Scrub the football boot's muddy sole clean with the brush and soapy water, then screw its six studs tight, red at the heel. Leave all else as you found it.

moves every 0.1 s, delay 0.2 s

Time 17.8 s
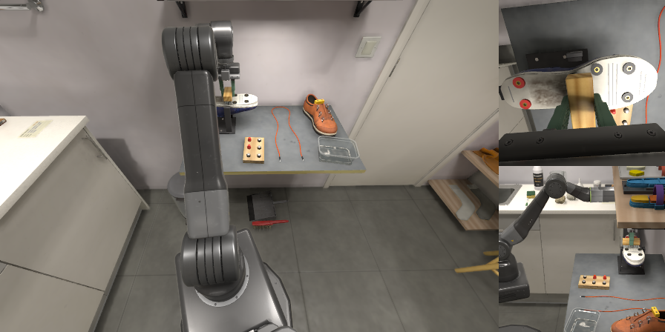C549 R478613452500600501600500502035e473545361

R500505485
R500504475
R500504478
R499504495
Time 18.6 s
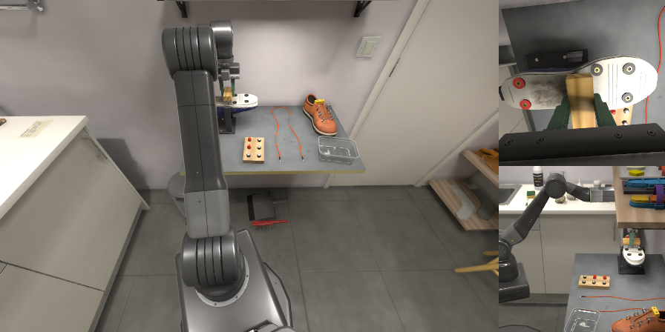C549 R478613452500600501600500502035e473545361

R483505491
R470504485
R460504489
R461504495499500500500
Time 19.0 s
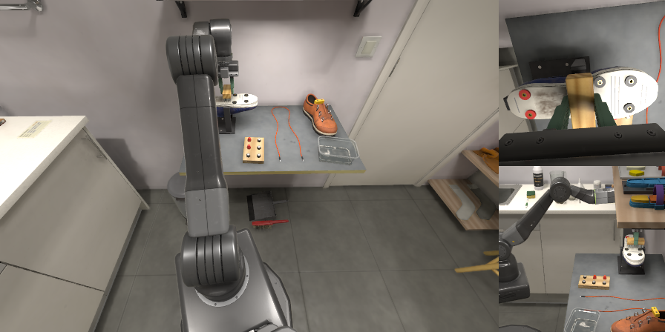C549 R474613453500600501600500502035e470544359

R469505498
R487505498
R507505498
R525505499
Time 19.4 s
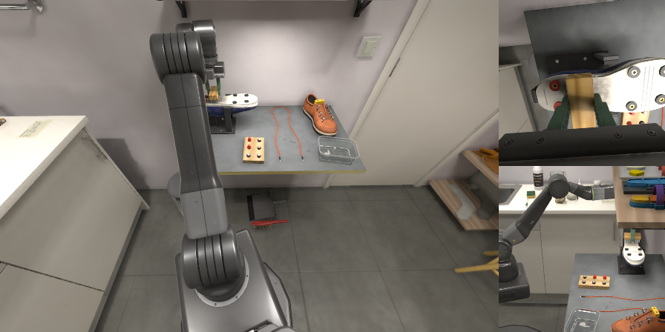C549 R461613451500600501600500501035e465544359

R538505499
R539505499
R532505499
R514505499
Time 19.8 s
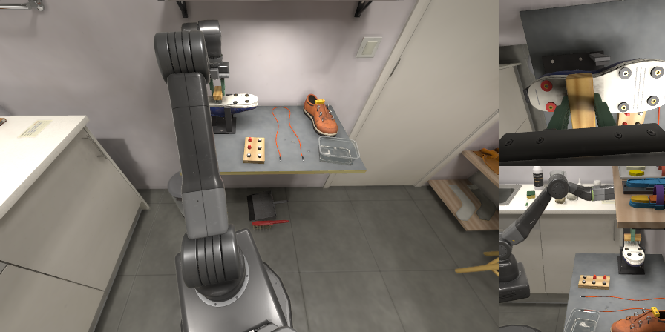C549 R472613451499600501600501502035e471543359

R494504499
R475504498
R462505498
R461505498
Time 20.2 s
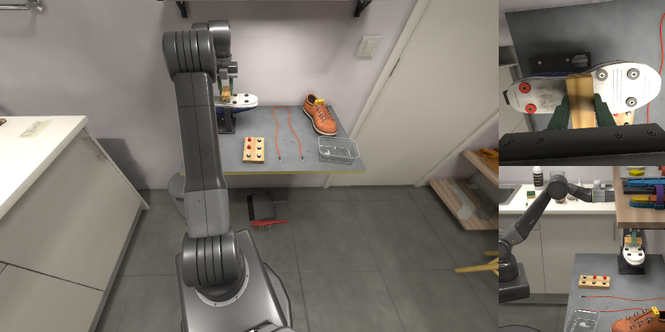C549 R474613452500600501600500501035e470543359

R468505498
R480505500
R490504504
R496504508
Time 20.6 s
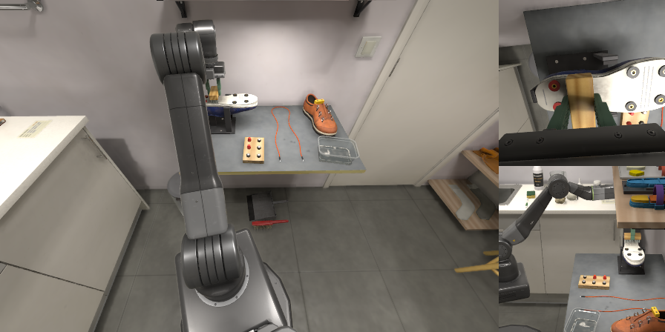C549 R461613451500600501600500501035e464544359

R498505510
R500504501
R500504485
R501504476
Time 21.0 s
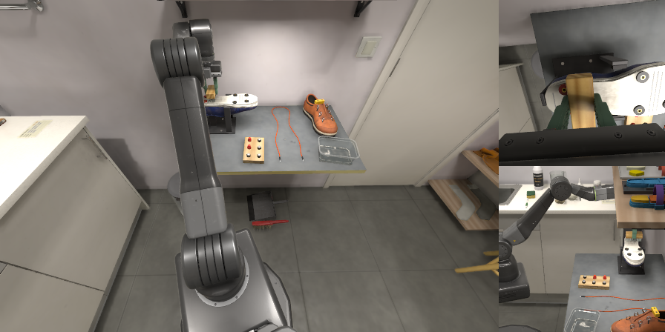C549 R459613454500600500600500502035e463547362

R501504479
R500504495
R499505513
R499505521
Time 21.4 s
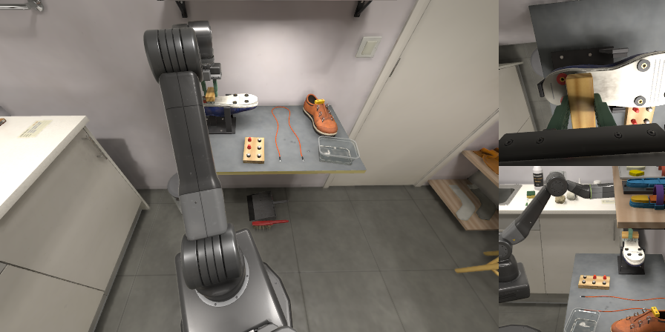C549 R460613448500600501600500502035e464542356

R500505518
R501505504
R501505485
R501504476
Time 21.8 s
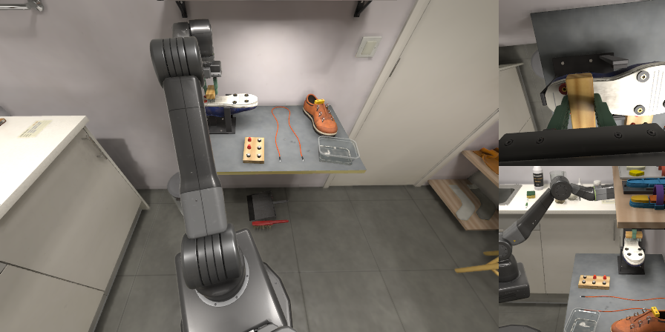C549 R459613454500600500600500502035e464547362

R500504479
R500504495
R500505513
R500505521
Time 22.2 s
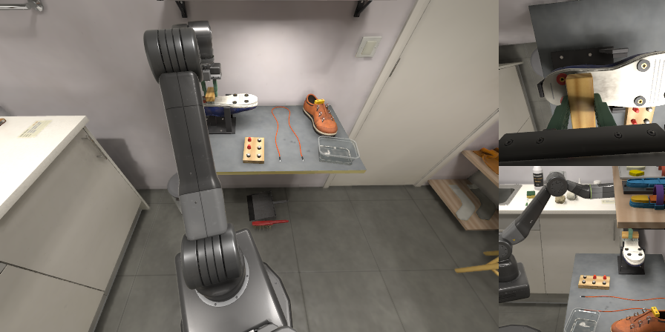C549 R459613448500600501600500502035e464542356

R500505518
R500505506
R500505492
R501504487
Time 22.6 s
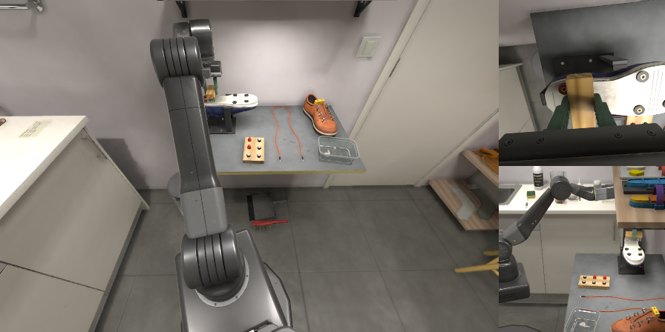C549 R459613454500600500600500502035e464548362

hold
R500504496
hold
hold
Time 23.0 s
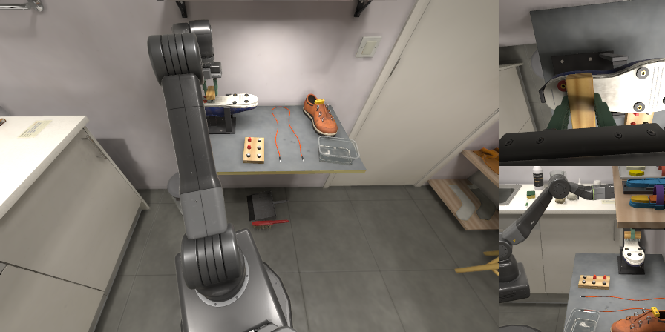C549 R459613452500600501600500502035e464545359

R505504497
R515504497
R529505497
R539505499
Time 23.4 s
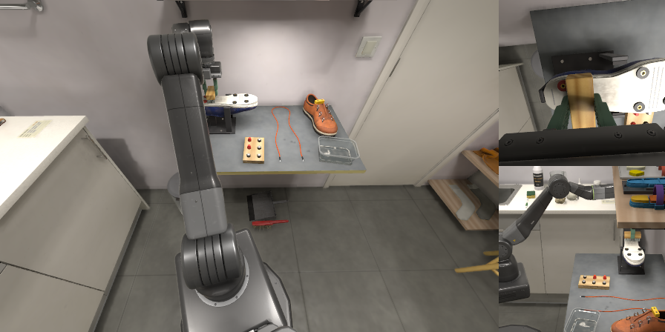C549 R460613451500600501600500502035e465544359

R539505499
R531505499
R514505499
R494504499
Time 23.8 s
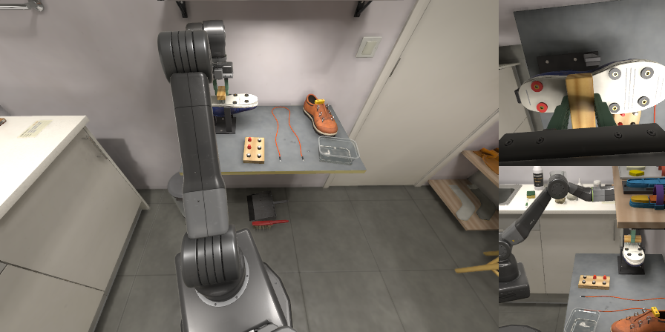C549 R474613451499600501600501502035e472543359

R476504499
R462504498
R460504498
R468504498
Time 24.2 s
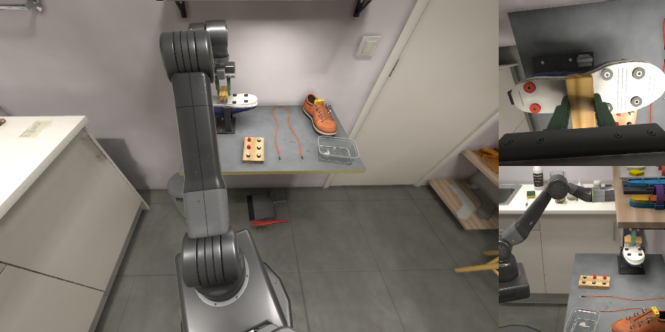C549 R470613451500600501600500501035e467544359

R487505498
R507505498
R525505499
R538505499
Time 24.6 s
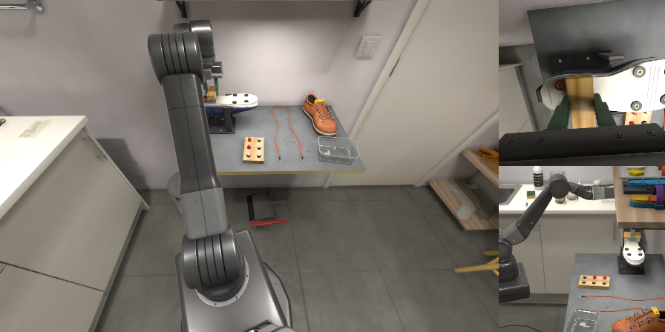C549 R461613451500600501600500502035e465544359

R540505499
R532505499
R514505499
R494505499
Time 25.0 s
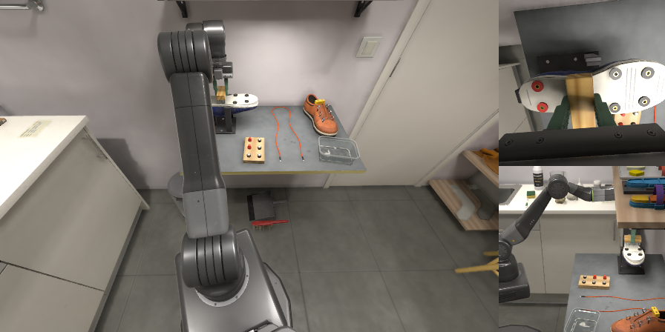C549 R475613451499600501600501502035e472543359

R476505498
R461505498
R460505498
R468504498
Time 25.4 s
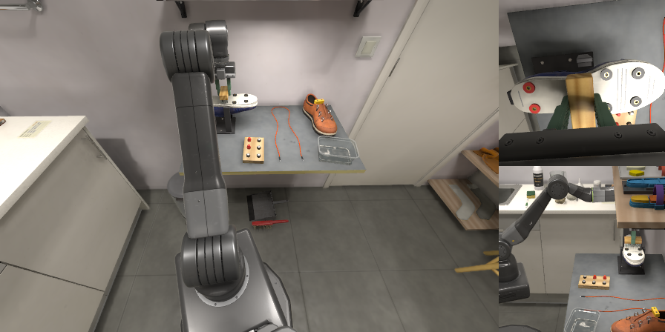C549 R470613451500600501600500501035e467543359

R486505498
R507505499
R525505499
R539505499
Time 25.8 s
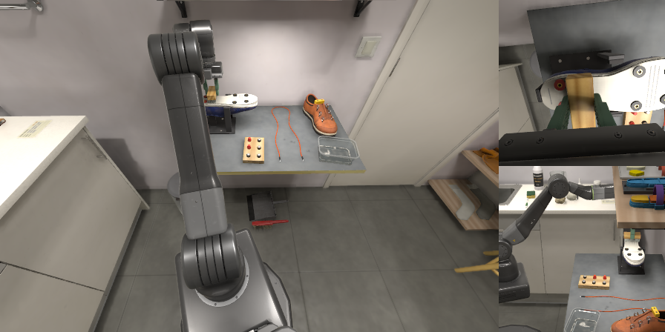C549 R461613451500600501600500502035e465544359

R540505499
R532505499
R520505499
hold
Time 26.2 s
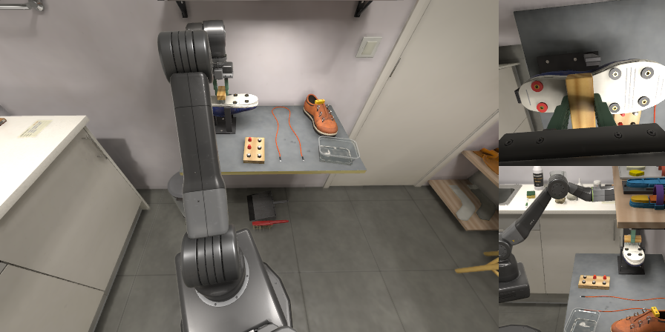C549 R475613451499600501600501502035e472543359

hold
hold
R497505499
R487505498
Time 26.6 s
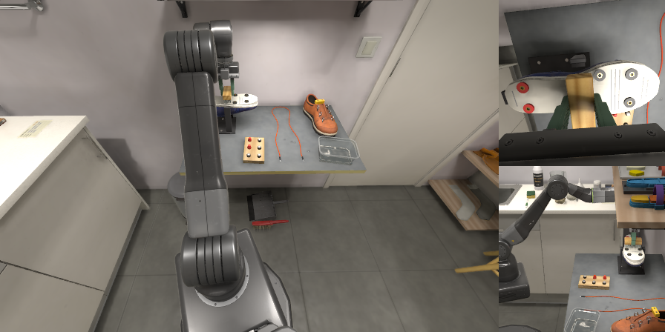C549 R477613451500600501600500502035e473543359

R472505498
R460505498
R460505498
R469505498
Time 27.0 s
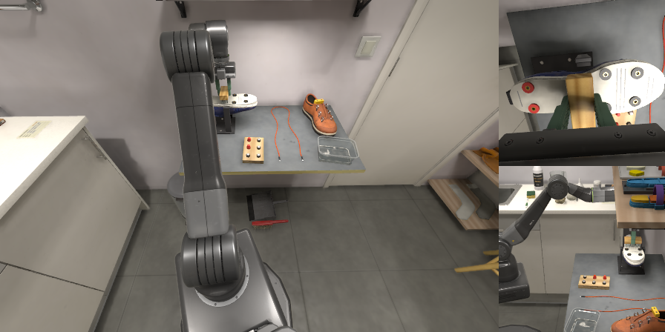C549 R470613451500600501600500501035e467543359

R486505498
R506505499
R524505499
R539505499
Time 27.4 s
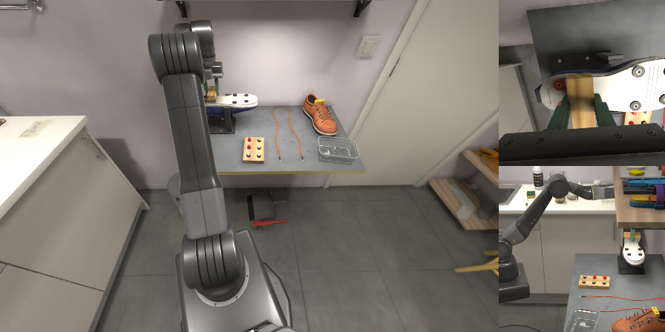C549 R461613451500600501600500501035e465544359

R540505499
R532505499
R514505499
R494505499
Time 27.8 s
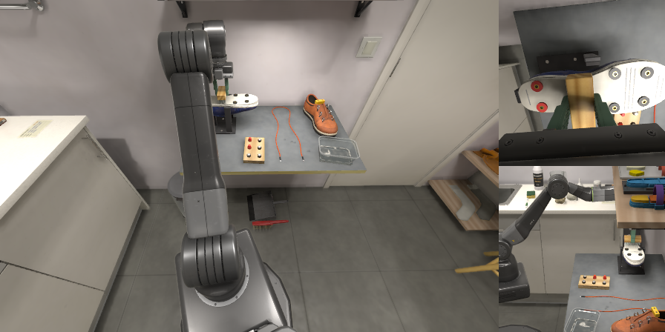C549 R475613451499600501600501502035e472543359

R475504498
R461505498
R461505498
R469505498
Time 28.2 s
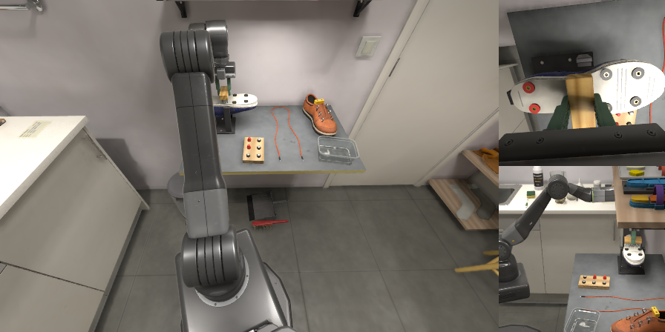C549 R470613451500600501600500501035e467543359

R486505498
R506505499
R524505499
R538505499
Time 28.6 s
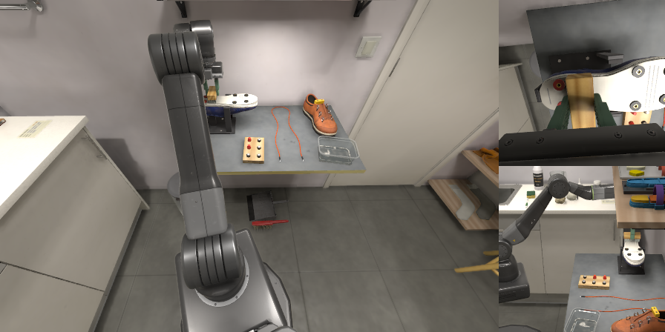C549 R461613451500600501600500502035e465544359

R540505499
R532505499
R520505499
R510505499
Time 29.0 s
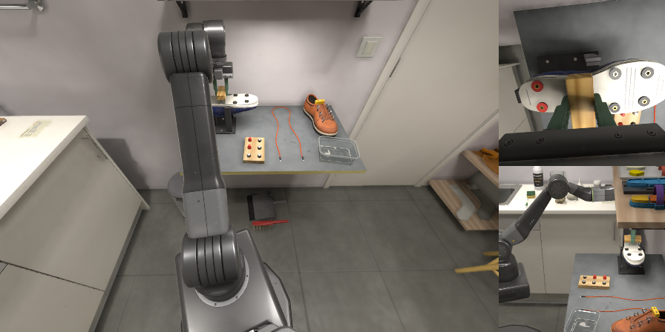C549 R475613451499600501600501502035e472543359

hold
hold
R503498499
R503491497
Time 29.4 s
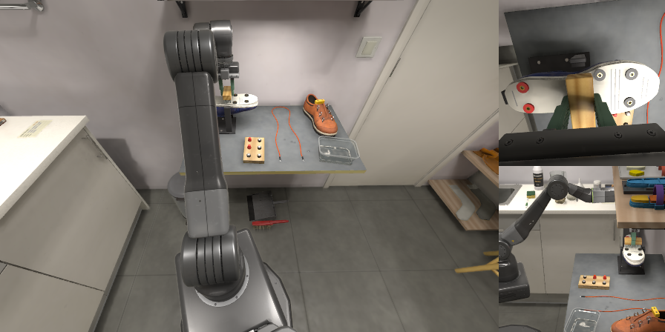C549 R478613451500600501600500502035e473543359

R499486491500498500500
R495486482500497500500
R492491469500496500500
R489497458500496500500
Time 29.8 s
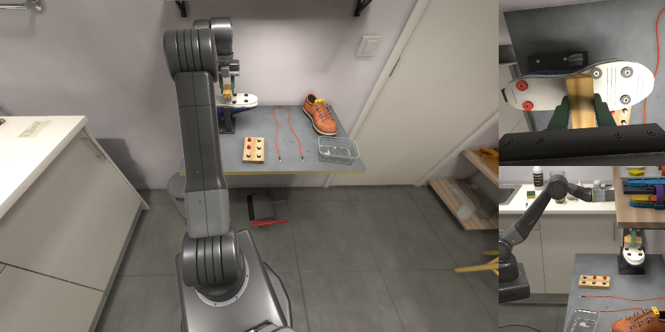C549 R478610449500600500600500504035e472540355

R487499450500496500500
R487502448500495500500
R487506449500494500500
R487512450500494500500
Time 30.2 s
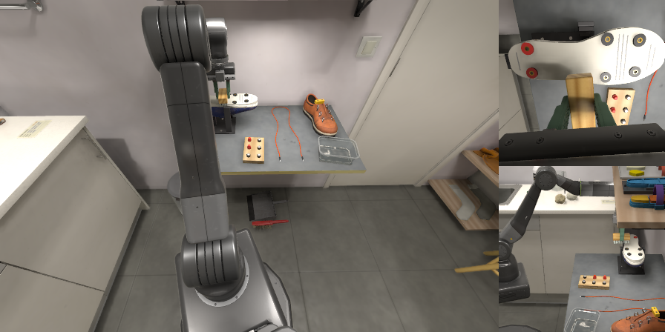C549 R473609431500600500600500509035e472527338

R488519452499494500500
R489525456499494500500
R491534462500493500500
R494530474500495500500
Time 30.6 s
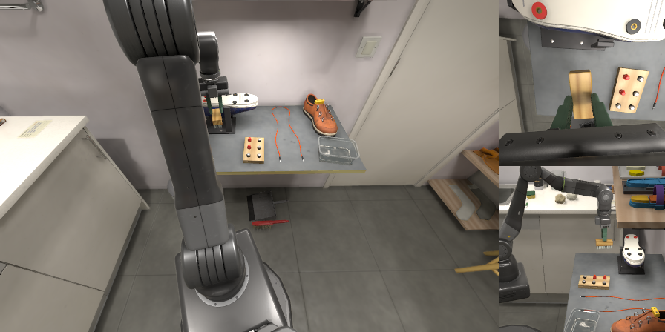C549 R468616410500600500598500519004e471520324

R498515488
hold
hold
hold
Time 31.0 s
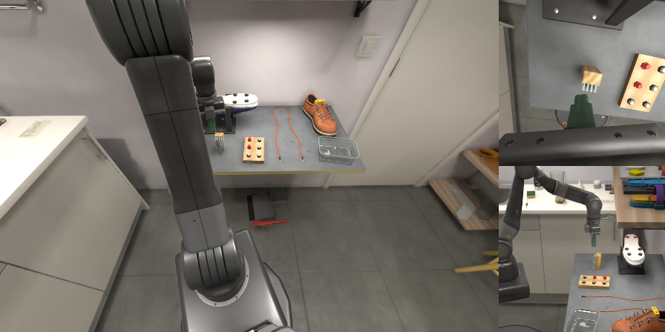C549 R466625402500600500597500524000e471519322

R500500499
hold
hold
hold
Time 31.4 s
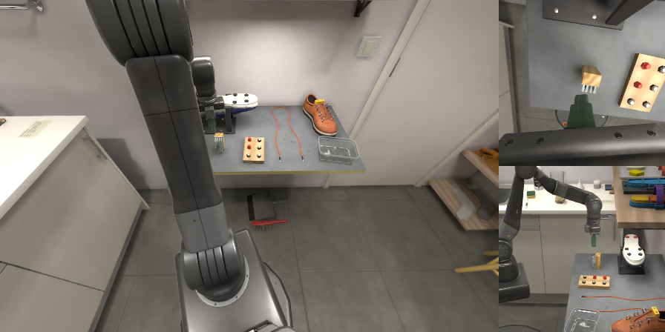C549 R466625402500600500597500524000e471519322

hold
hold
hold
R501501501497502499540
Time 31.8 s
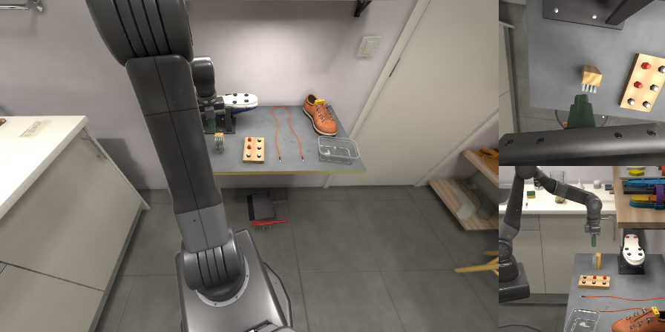C549 R466625402500600500597500524000e471519322

R503503504493504499540
R504505508490505498540
R504505509488506498540
R504505509487507498540
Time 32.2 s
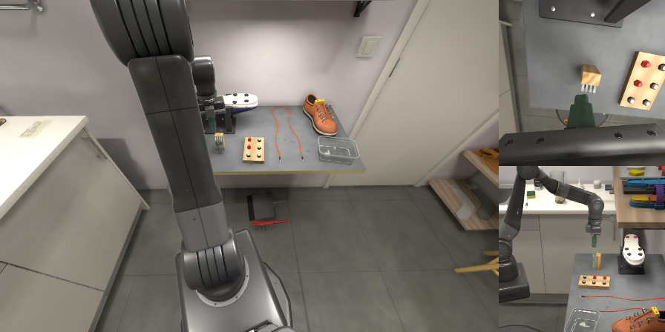C549 R466626403501600493598500520000e470522329

R504505508487507498540
R504505508487506498519
R504505508487506499500
R503505509486507499500
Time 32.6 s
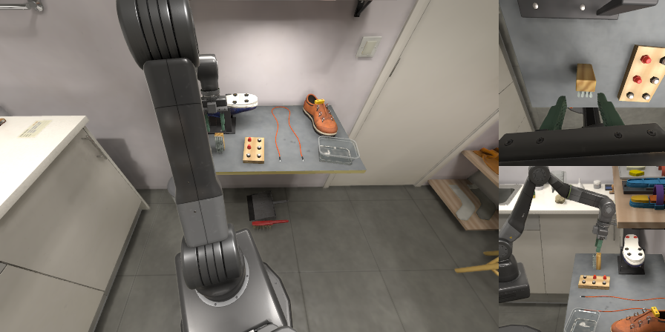C549 R468629407503596474599500510057e468530342

R503506507487507499500
R502511502490505500500
R502514497494503500500
R501516493497502500500
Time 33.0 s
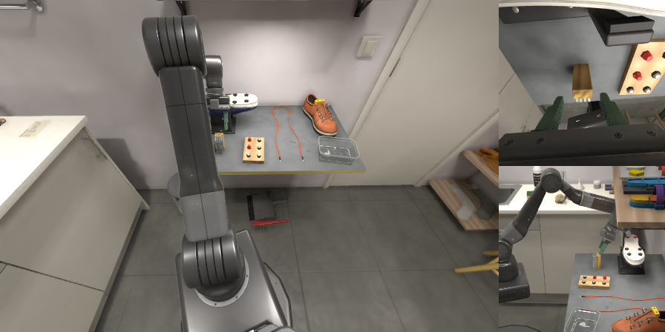C549 R469632411500590455600500501057e468539354

R500516490
R499514490
R499511492
R499506495
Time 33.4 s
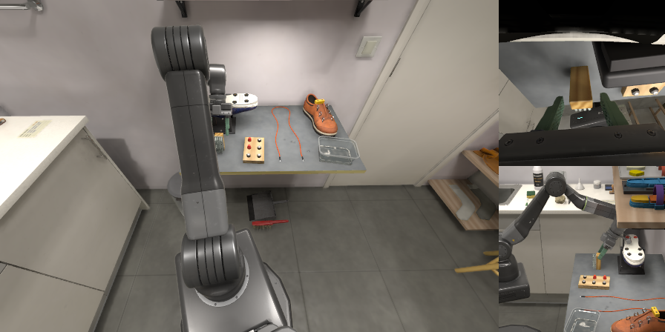C549 R470639408499587452600500498057e468541356

hold
R500499499
R500499499500500500496
hold
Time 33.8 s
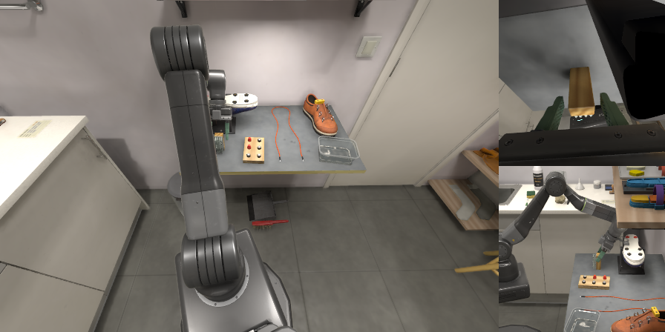C549 R470641406499588452600500498057e468541356

R500500499
hold
hold
R500499499500500500496
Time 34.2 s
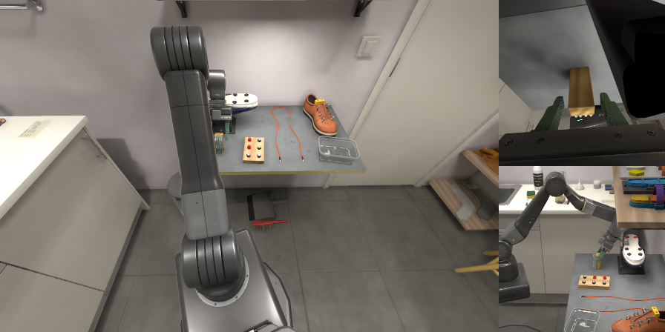C549 R470641406499588452600500498053e468541356

hold
R500499499500500500496
hold
R500499499500500500496
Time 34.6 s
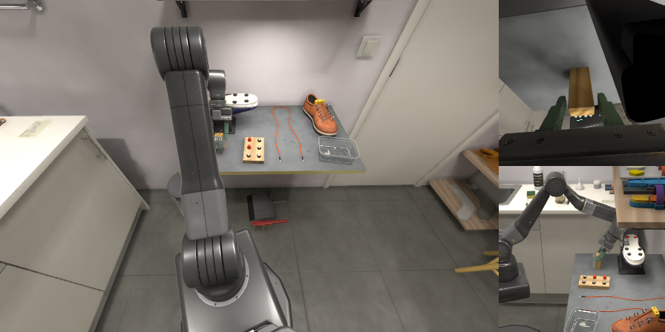C549 R470641406499587451600500498045e468541356

hold
R500499499500500500496
hold
R500500499500500500496
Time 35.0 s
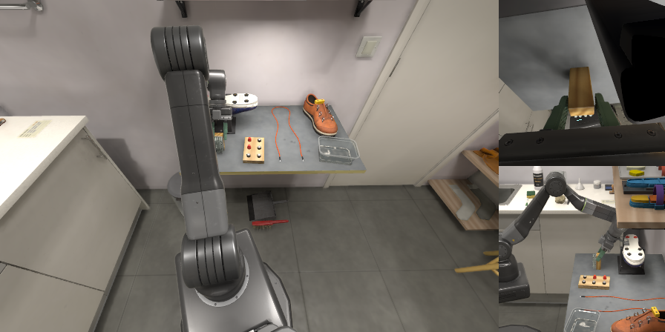C549 R470641406499587451600500498037e468541356

hold
hold
hold
R500500499501500500496
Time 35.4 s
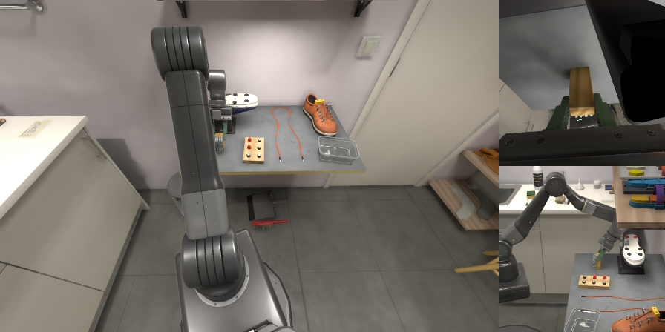C549 R470641407499587451600500498036e468541356

hold
hold
R499498499502499500500
R498497498506498500500
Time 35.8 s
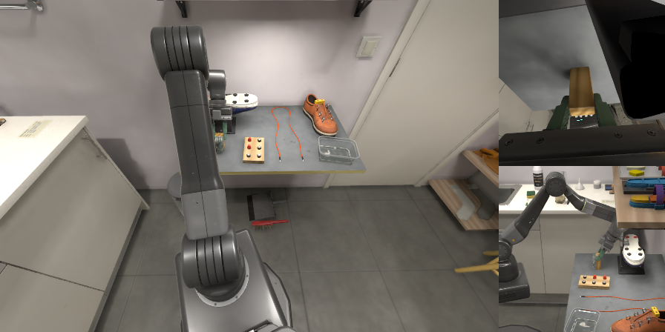C549 R470641406499588452600500498036e468541356

R496495496510497500500
R495494495514495500500
R495494495516494501500
R494496495517494501500
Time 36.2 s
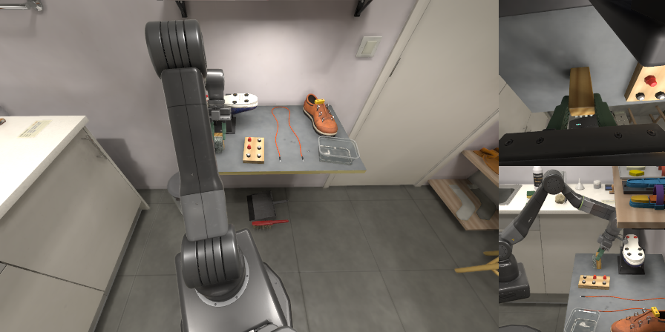C549 R469640406501592461600500502035e468534348

R494497495517495501500
R495498495518495502500
R496499494518494502500
R496500494517494502500
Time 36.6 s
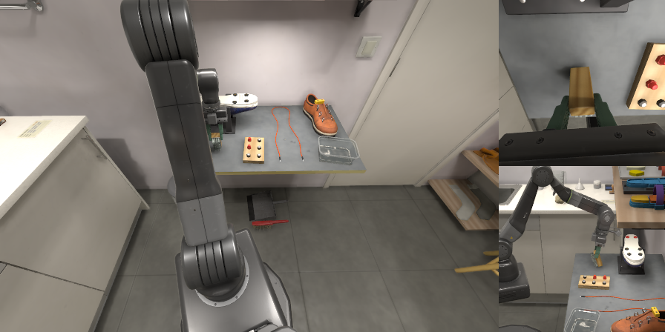C549 R466639404501599485599500510035e468526335

R496501495517494503500
R497502496517494504500
R498503495517494504500
R498504495517495504500
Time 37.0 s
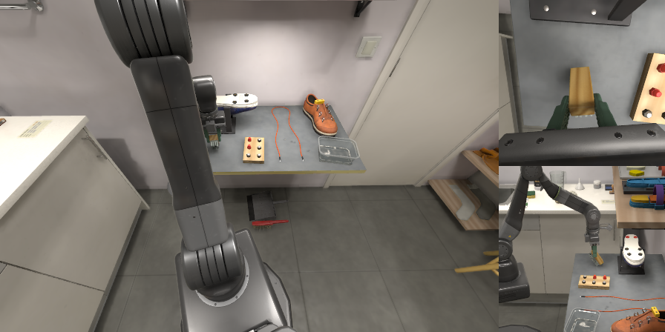C549 R464639402498599511598500519035e469520325

R498506495517495504500
R499506495515495504500
R501507493509497502500
R502507490
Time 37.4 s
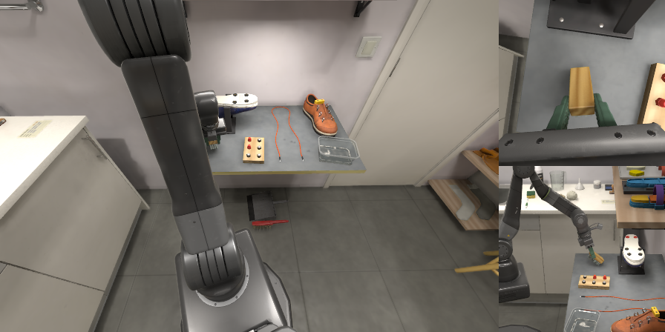C549 R464642400490593535596500527035e471517319

R503508489
R503510489
R503512490
R503513491
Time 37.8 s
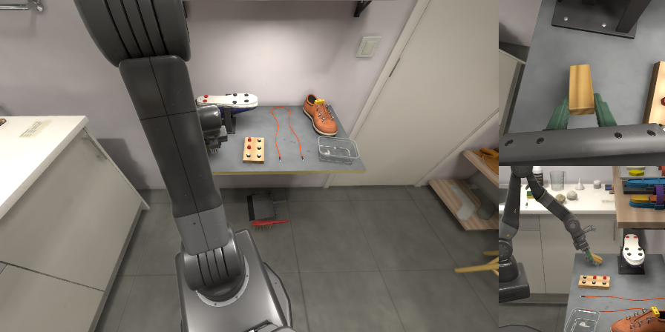C549 R464645397488591540596500529036e471517318

R502512493
R502510494499500500517
R501506497
hold
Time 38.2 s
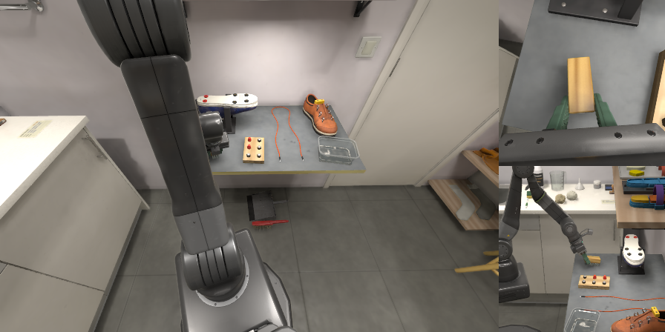C549 R465649393488591540596500529036e470518321

hold
hold
hold
hold
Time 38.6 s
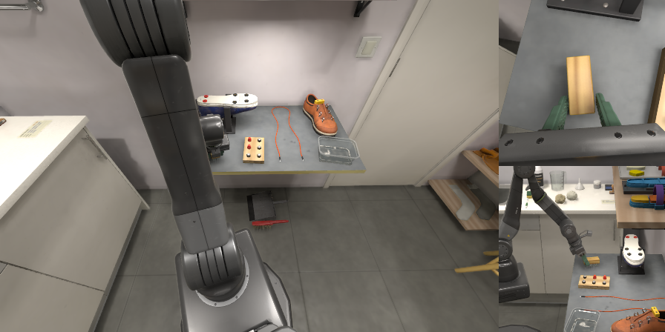C549 R466651393488591539596500529053e470518321

hold
R500494499497500499500
R501486498494500498500
R501476497490500497500
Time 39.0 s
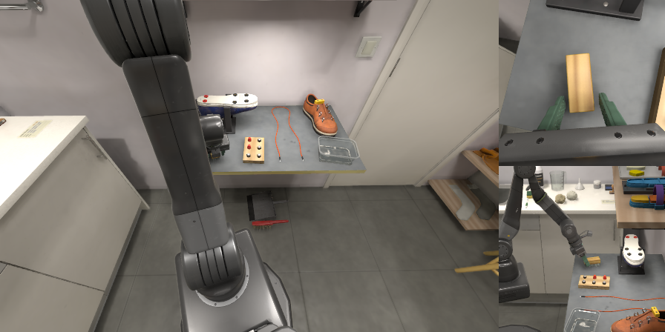C549 R466650393488592539596500529053e470518320

R504469497486500496478
R512472500487501496500
R522481505489501497500
R534491511491502497500
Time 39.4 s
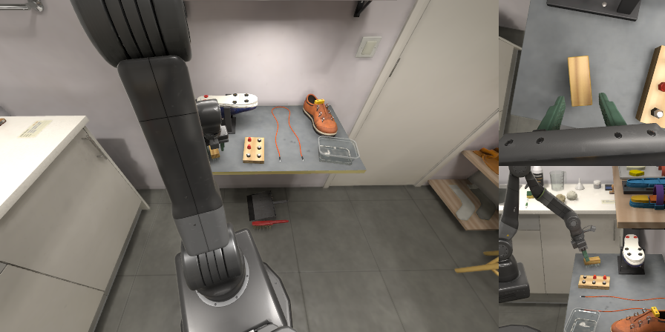C549 R467640392493597523596500529053e473516314

R545497516492502497500
R550499518492502498500
R550500518492502498500
R545504516493502498500
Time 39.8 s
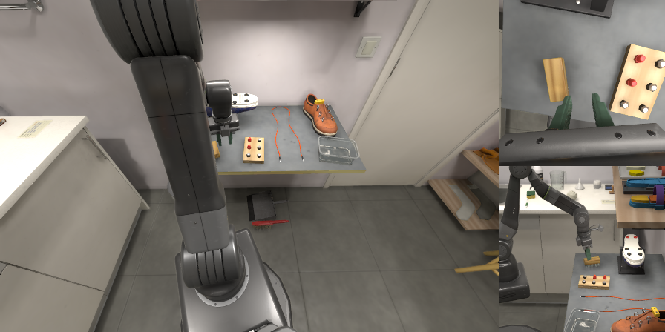C549 R483636397497599510596500526031e478518323

R537509513495502498500
R523513507497501498500
R510513503
R502508500
